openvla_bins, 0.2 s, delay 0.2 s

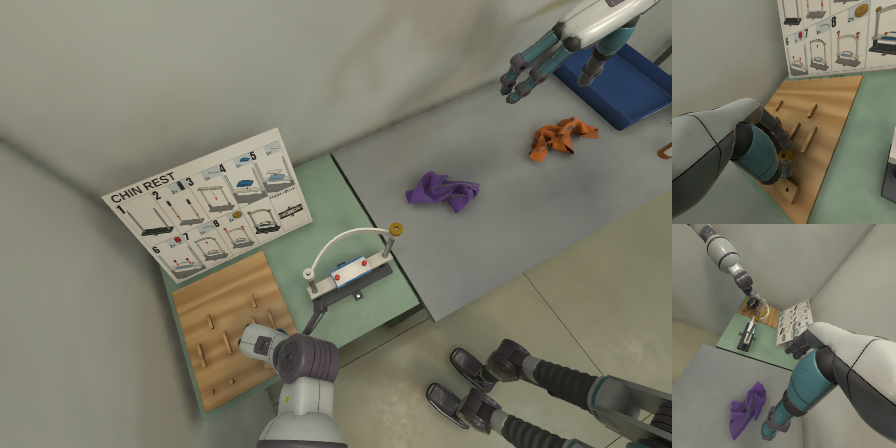R 382 -249 542, 2 41 91, -98 21 -7, 119, tips 21 -14 152, 30 130 154, 6 130 155. L -160 289 749, -2 40 92, 98 17 -6, 17, tips 22 -39 153, 34 -75 154, 9 -78 154. Base. Camera 837, -2 -40 -91

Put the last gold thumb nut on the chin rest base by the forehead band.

128 128 128 128 128 128 255 128 128 128 128 128 128 128 128 128 126 110 97 128 128 125 6 128 126 127 128 129 128 128 129 128 128 128 128
